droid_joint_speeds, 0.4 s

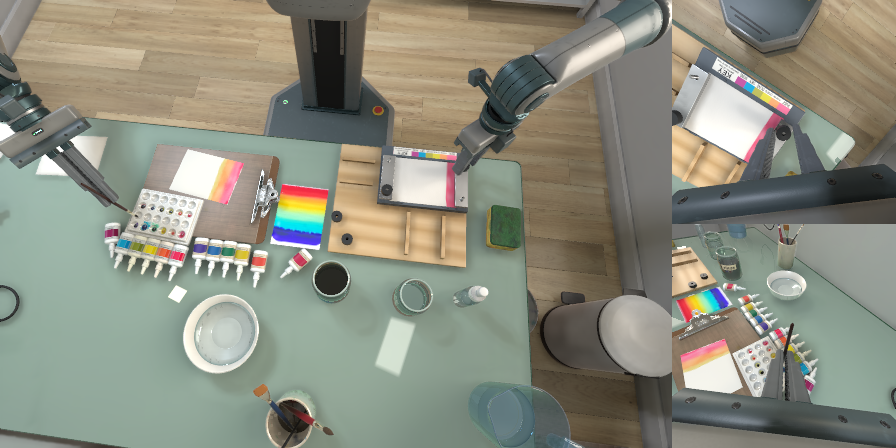R joints 99 72 -99 108 -79 46 -13, 653 -339 141, 48 48 -73, 71 -70 0, 5. L joints 103 73 -105 128 -89 85 95, 448 387 56, 0 0 -100, -66 75 0, 32. Torso joints 551. Base. Camera 863 145 770, -31 -5 -95, -12 99 -1

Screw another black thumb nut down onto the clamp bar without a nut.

[-0.02, 0.00, -0.01, 0.00, -0.01, -0.02, 0.00, 1.00, -0.07, 0.00, 0.04, -0.01, -0.03, 0.00, 1.81, 0.75, 0.012, 0.000, 0.000, 0.000]
